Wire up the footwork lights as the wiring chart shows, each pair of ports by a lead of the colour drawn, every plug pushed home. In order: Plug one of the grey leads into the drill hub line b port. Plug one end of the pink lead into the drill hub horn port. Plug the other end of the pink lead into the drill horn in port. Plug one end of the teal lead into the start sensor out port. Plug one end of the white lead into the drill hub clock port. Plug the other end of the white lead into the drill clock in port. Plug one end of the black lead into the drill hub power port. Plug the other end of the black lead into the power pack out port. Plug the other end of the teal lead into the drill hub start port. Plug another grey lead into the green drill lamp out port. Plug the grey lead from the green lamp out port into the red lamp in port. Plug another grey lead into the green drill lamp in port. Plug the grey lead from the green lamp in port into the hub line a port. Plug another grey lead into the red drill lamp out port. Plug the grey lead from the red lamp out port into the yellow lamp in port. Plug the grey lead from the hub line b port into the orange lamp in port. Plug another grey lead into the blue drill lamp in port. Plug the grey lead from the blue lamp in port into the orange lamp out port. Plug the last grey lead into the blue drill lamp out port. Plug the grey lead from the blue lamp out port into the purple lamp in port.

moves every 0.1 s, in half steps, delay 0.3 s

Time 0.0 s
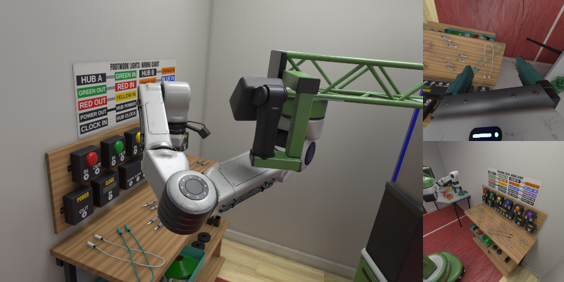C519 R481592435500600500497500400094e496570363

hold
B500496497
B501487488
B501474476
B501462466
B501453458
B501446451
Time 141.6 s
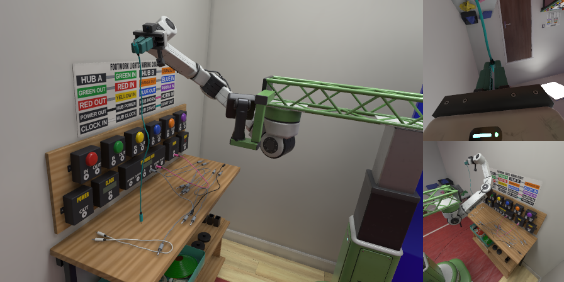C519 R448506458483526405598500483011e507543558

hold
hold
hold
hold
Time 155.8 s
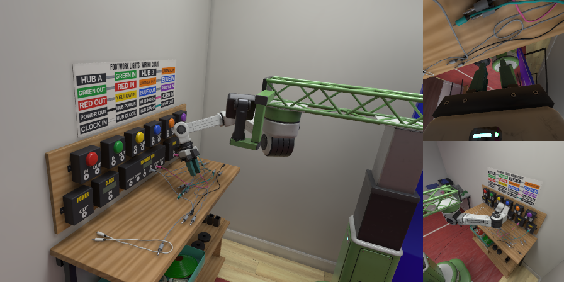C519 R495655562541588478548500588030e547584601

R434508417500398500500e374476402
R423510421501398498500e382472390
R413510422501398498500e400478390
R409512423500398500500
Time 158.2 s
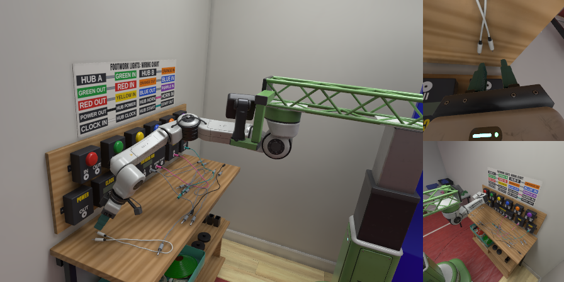C519 R411667469448586497506500400033e484584532

R500498500500500500484
hold
hold
hold
R500508500
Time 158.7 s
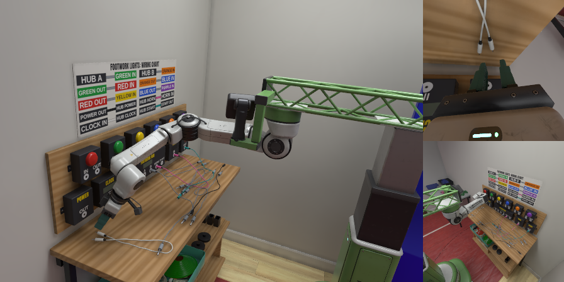C519 R411667469448586497505500400025e484584532

R500520500
R500538500
R497554501
R498560499
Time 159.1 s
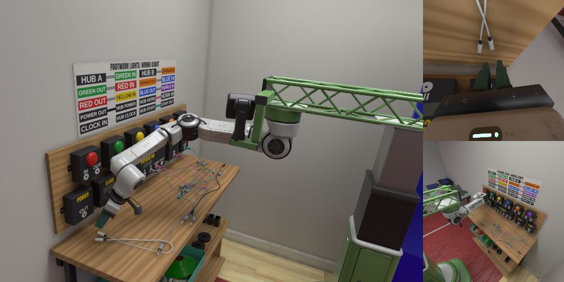C519 R410668469448586497505500400017e484585532

R500554500500498500500
R502538501
R500522500
R500510500
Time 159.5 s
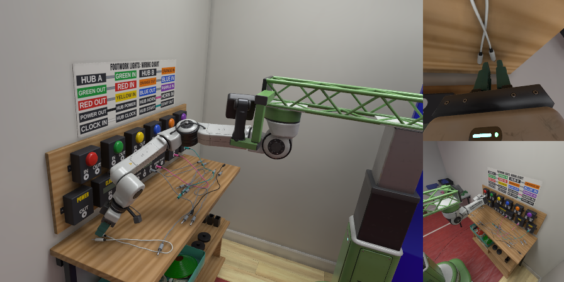C519 R410678469448586497505500400017e484591530

hold
hold
R500498500500500500483
hold
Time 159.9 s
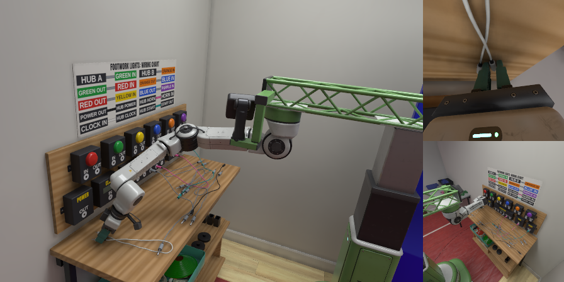C519 R410684468449586497506500400017e484595529

hold
hold
hold
hold
hold
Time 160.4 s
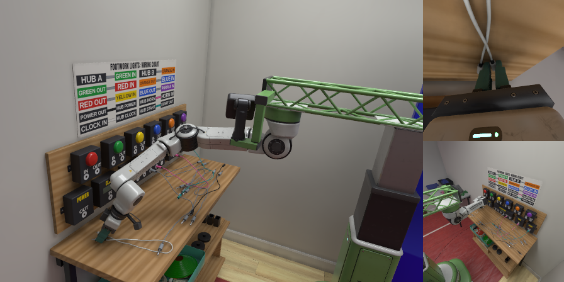C519 R410684469449586497506500400012e484595529

hold
R500484500
R500464500
R500436500
R503418499
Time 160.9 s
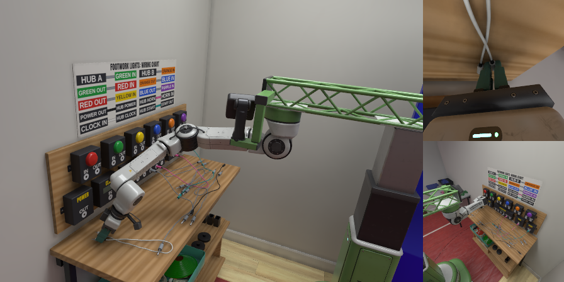C519 R410684469449586497506500400011e484595529

R503400499
R504394497
R514390494
R527388486499500502500
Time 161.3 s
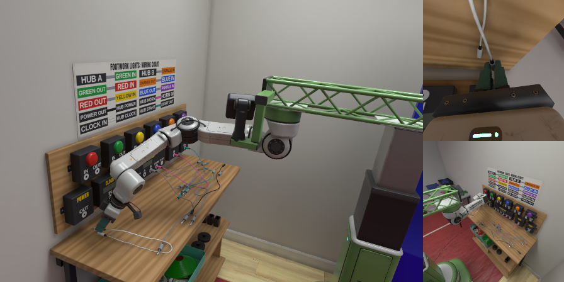C519 R410672469448586497506500400011e484587531

R541386480500500504500
R551384473
R557380470500500504500
R559380471e522430504
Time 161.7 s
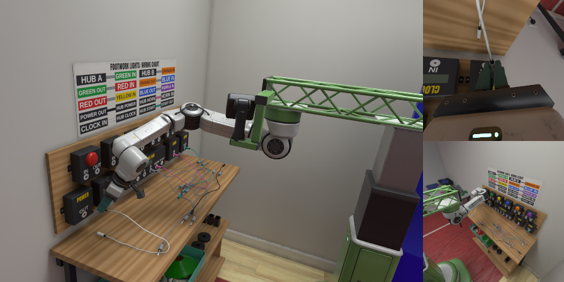C519 R414646467447585497506500400011e486573535

R560382471500502504500e515462510
R559384471e509482509
R559382471500500504500e505488503
R556380472500500504500e502492496
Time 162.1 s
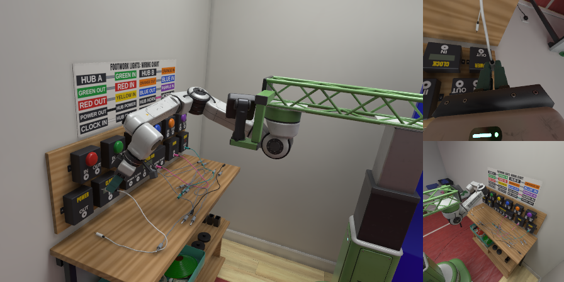C519 R424625462445583497506500400011e491556536

R551376473500498509500e500494491
R540372477500494513500e506480492
R524366483498488521500e509478500
R510360489496482527500e512480508
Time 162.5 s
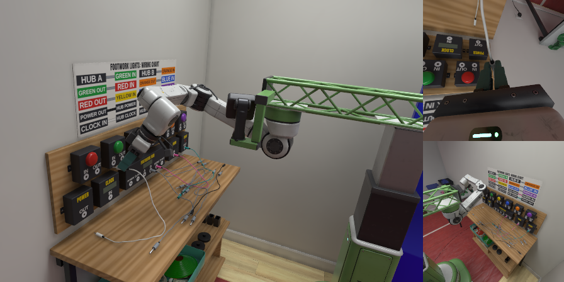C519 R438597455442581496506500400011e492553538

R501368494495480529500e507494512
R495378496495480529500e508492515
R494396495494482526500e511486514
R495410496493486523500e505494509
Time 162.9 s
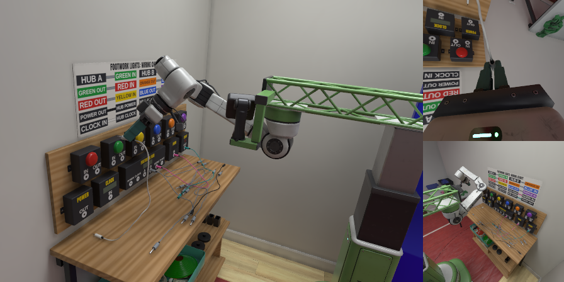C519 R442569452431571488516500401011e494549537

R497420496495486520500e498508504
R497424496496488518500e500504504
R499424497493488519500e505494507
R500420496493488519500e509488509
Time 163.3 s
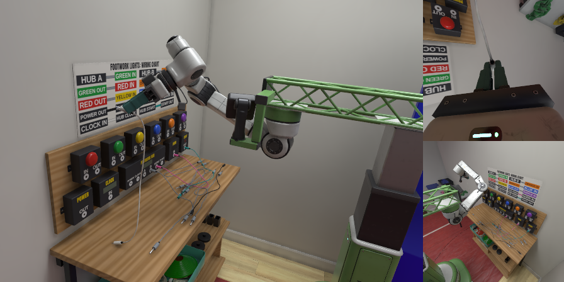C519 R442550451422559478527500404011e495547540

R499418497493486519500e509488509
R500410496492484521500e508490506
R500402496490484522500e506490505
R501400494489484523500e505490503
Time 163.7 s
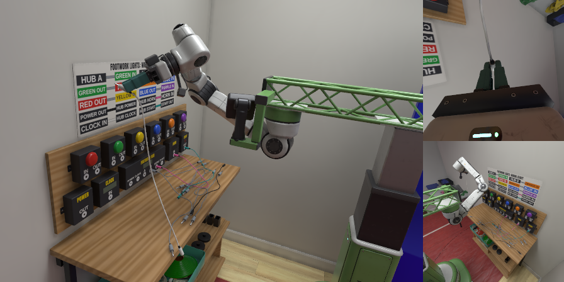C519 R441532450417546467537500407011e496546541

R500416496490486520500e504494502
R501442498494490513500
R501470498495494506500
hold
